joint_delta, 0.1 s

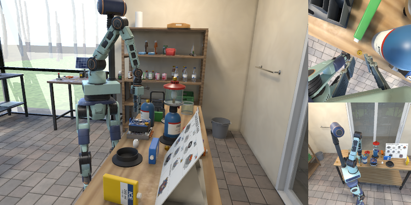R joints -39 33 14 135 -32 15 -21, 236 257 93, 0 -1 -100, 98 22 0, 36. Torso joints 444. Base. Camera 1715 -202 573, -90 36 -26, 37 93 3

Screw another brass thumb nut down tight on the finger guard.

R469533477487479476506500 B500500500
